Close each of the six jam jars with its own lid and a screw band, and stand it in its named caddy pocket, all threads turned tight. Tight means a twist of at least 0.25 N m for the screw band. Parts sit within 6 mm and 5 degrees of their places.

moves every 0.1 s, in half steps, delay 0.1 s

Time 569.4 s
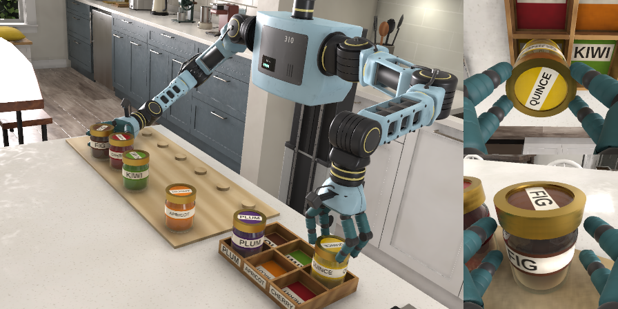C522 R416631571455516412411500545075t519454631i519546631m481546631r481453631e473599686 L557619440500600500439500580051t519533631i519467631m481465631r481536631e610556496

Rt500513500i500488500m500488500r500511500 Lt500501500i500499500m500499500r500501500
Rt500501500i500495500m500495500r500510500 Lt500503500i500496500m500496500r500503500
Rt500501500i500499500m500499500r500500499 L501492503t500506500i500494500m500495500r500505500
Rt500510499i500486498m500485498r500512498 L500468504t499509500i500490500m500492500r500508500
R505496504t500519497i500473495m500472495r500525495 L493446512500498500500i500493500m500495500r500505500
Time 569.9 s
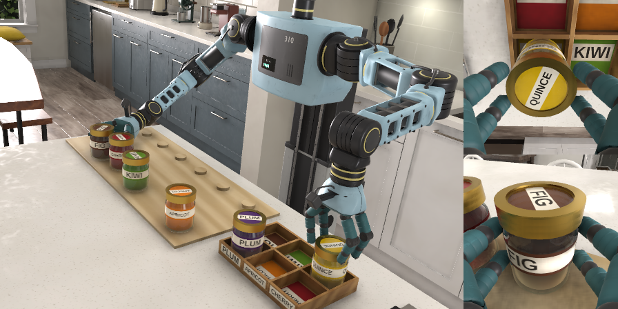C522 R416631571455516412411500545062t519461631i519539631m481539631r481461631e473599686 L557618440500600500439500580060t519538631i519462631m481461631r481540631e610556496

R516490515t500525495i500464491m500464491r500534492 L467436541500488500500t499503500i500496500r500502500
R534484528 L438442575500476500500
R559484547 L412460605500464500500e490492494
R585488557 L399478621502456501500e477496489
R608492542497502501500t500523495 L389492629502452501500e463498485
